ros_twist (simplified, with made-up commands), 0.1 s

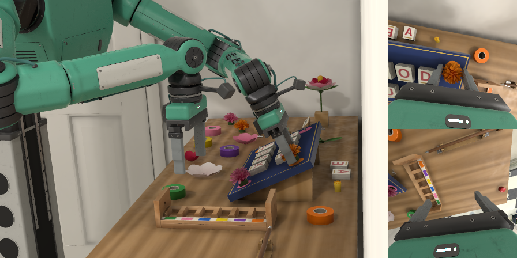R 516 -288 196, -1 -1 -100, 0 -100 1, 110. L 658 6 117, 41 5 -91, 10 -99 -1, 49. Base. Camera 972 -1443 578, -35 90 -25, 94 34 -8

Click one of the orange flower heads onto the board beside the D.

right_twist: {linear: {x: 0.000, y: 0.000, z: 0.000}, angular: {x: 0.00, y: 0.00, z: 0.00}}
right_gripper: {position: 0.110}
left_twist: {linear: {x: -0.003, y: -0.001, z: 0.004}, angular: {x: 0.00, y: 0.00, z: 0.00}}
left_gripper: {position: 0.049}
cmd_vel: {linear: {x: 0.000, y: 0.000}, angular: {z: 0.00}}
